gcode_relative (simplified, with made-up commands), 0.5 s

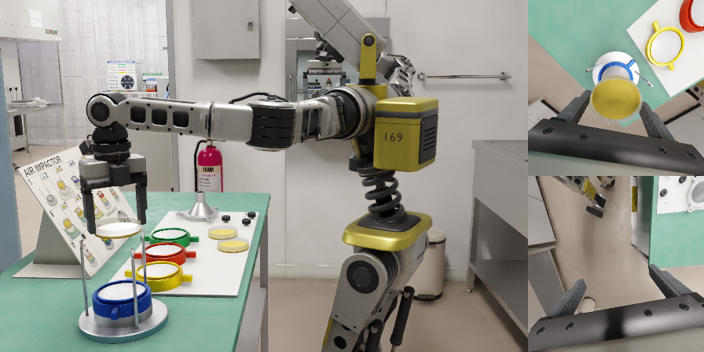R 330 -330 372, 0 0 -100, 79 61 0, 110. L 257 645 202, -1 0 -100, -39 -92 1, 84. Base. Camera -503 1298 496, 54 -82 -21, -84 -55 -1

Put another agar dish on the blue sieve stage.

T2 G91 G1 X-0.4 Y0.2 Z-22.2 A0.0 B0.0 C0.0 S81.6
